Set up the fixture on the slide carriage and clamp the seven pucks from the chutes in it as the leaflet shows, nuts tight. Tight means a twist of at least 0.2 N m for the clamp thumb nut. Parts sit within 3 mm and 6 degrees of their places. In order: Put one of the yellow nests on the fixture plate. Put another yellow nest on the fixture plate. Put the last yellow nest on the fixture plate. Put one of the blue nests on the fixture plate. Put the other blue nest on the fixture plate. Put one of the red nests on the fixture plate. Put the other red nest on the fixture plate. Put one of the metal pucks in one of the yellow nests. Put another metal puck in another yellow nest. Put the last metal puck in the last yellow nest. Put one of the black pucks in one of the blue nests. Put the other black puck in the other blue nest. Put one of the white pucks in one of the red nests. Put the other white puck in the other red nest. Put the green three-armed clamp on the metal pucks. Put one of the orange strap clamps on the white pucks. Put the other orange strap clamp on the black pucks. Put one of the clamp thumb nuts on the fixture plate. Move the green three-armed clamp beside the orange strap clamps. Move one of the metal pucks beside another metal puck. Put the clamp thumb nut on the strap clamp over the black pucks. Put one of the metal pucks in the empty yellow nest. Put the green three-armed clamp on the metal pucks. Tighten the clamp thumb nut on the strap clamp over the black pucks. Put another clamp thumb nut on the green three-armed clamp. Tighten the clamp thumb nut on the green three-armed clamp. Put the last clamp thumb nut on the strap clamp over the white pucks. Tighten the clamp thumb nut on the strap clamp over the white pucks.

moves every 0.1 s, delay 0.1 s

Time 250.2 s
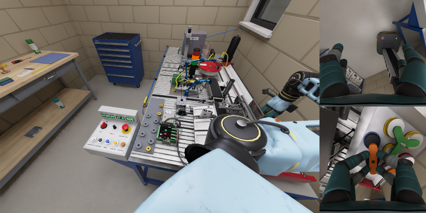C546 R640612340500600500594500534011t518487630i519515631m481515631r481487631e606546273 L389567234500600500570500572112t519566631i519434631m481434631r481566631e394541163 E454546

R498504498
R498505498
R499505499
R500505499
R500505499
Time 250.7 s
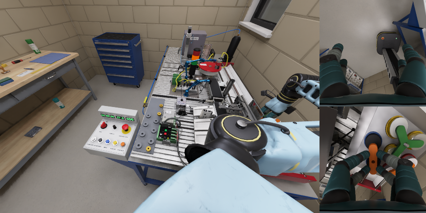C546 R639614340500600500594500534011t518487630i519515631m481515631r481487631e606546273 L389567234500600500570500572112t519566631i519434631m481434631r481566631e394541163 E454546

R500506499
R499506499
R499506499
R499506499
R500506500
